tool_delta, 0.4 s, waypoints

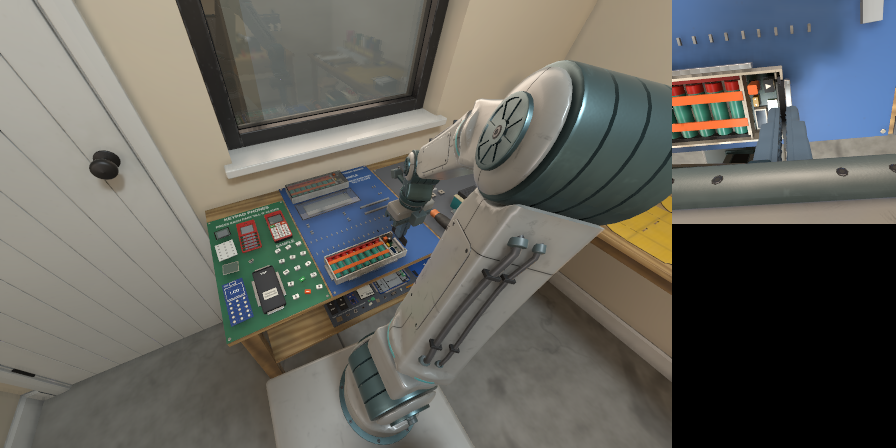R 184 521 466, -2 100 6, 90 -1 43, 4. Base. Camera 586, 0 72 69, 100 0 0

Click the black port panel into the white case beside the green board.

R500499503500500500496 B500500499
